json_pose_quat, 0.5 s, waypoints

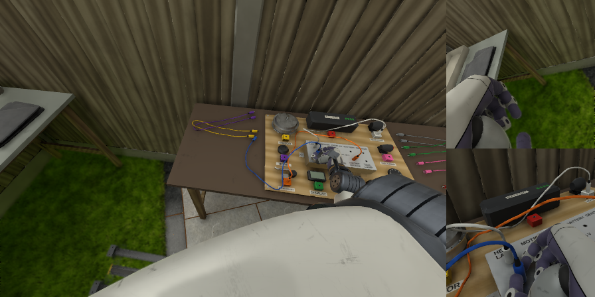R 345 -549 858, 72 8 -69, 24 -96 14, 0, tips 22 36 106, 19 57 107, 6 45 62, -10 43 56, -22 42 50. L 390 471 1136, 0 0 -100, -100 1 0, 10, tips 17 -29 107, 18 -65 108, 6 -43 74, -10 -40 66, -21 -40 59. Base. Head -22 55. Camera 117 -25 1474, 53 -22 -82, -38 -93 0
{"right": {"position": [0.345, -0.549, 0.858], "rotation": [0.015, 0.909, 0.139, 0.392], "gripper": 0.000, "thumb": [0.022, 0.036, 0.106], "index": [0.019, 0.057, 0.107], "middle": [0.006, 0.045, 0.062], "ring": [-0.010, 0.043, 0.056], "little": [-0.022, 0.042, 0.050]}, "left": {"position": [0.390, 0.471, 1.136], "rotation": [0.001, -0.705, 0.709, -0.001], "gripper": 0.010, "thumb": [0.017, -0.029, 0.107], "index": [0.018, -0.065, 0.108], "middle": [0.006, -0.043, 0.074], "ring": [-0.010, -0.040, 0.066], "little": [-0.021, -0.040, 0.059]}, "base": [0.000, 0.000, 0.000], "head": [-0.387, 0.959]}

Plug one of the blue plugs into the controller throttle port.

{"right": {"position": [0.340, -0.547, 0.853], "rotation": [0.057, 0.905, 0.151, 0.394], "thumb": [0.022, 0.063, 0.083], "index": [0.025, 0.031, 0.087], "little": [-0.021, 0.041, 0.051]}, "left": {"position": [0.390, 0.469, 1.137], "rotation": [0.002, -0.705, 0.709, -0.001], "index": [0.017, -0.064, 0.108]}}
